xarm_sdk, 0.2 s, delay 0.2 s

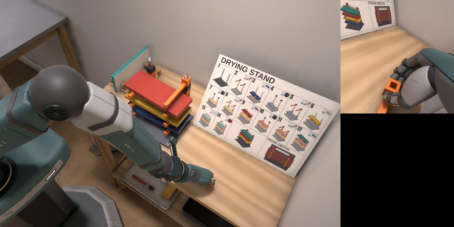R 479 416 26, -10 35 -93, 96 28 0, 23, tips 16 28 124, 23 66 125, 6 66 125. Base. Camera 609 40 874, -35 50 -79, 82 57 1
arm.set_servo_cartesian([478.9, 416.0, 25.6, 179.7, -21.2, 106.4])
arm.set_gripper_position(203)
arm.move_thumb(16.3, 28.1, 124.0)
arm.move_index(23.2, 66.2, 125.0)
arm.move_middle(6.3, 65.9, 125.0)
base.move(0.0, 0.0, 0.0)

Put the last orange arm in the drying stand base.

arm.set_servo_cartesian([479.9, 415.4, 28.7, 179.6, -21.3, 106.5])
arm.set_gripper_position(39)
arm.move_thumb(16.6, 47.9, 118.0)
arm.move_index(22.1, 55.3, 121.8)
arm.move_middle(5.9, 53.4, 120.5)
base.move(-0.1, 0.0, 0.0)
